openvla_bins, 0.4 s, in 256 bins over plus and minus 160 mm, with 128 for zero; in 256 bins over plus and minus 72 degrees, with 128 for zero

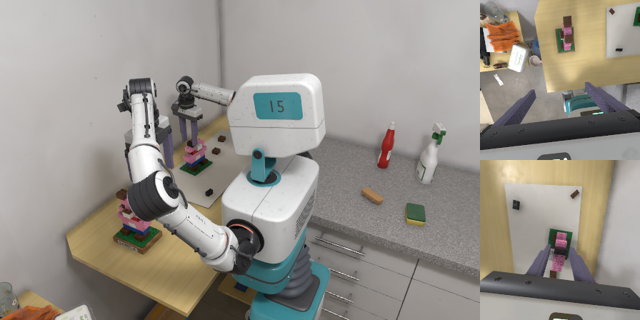R -222 -86 1674, 0 84 55, -83 -31 47, 48. L -241 47 1074, 0 84 55, 46 -49 74, 128. Base. Camera 1004, 0 -84 -55

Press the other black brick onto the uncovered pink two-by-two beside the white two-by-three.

154 168 88 128 84 98 95 128 128 128 128 128 128 255 128 128 128
